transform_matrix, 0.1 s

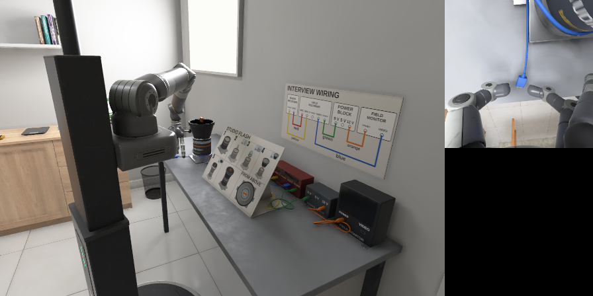R 485 537 34, -9 -2 -100, -37 -93 6, 31, tips 0 -28 158, 30 125 157, 0 26 160, -30 124 157. Base. Camera -235 -783 579, 61 72 -33, 77 -64 1
matrix: 0.925 -0.368 -0.092 0.485 -0.372 -0.928 -0.024 0.537 -0.077 0.057 -0.995 0.034; gripper: 0.031; thumb: 0.000 -0.028 0.158; index: 0.030 0.125 0.157; middle: 0.000 0.026 0.160; ring: -0.030 0.124 0.157
base: 0.000 0.000 0.000

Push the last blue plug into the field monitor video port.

matrix: 0.914 -0.406 -0.024 0.491 -0.406 -0.912 -0.057 0.525 0.001 0.062 -0.998 0.028
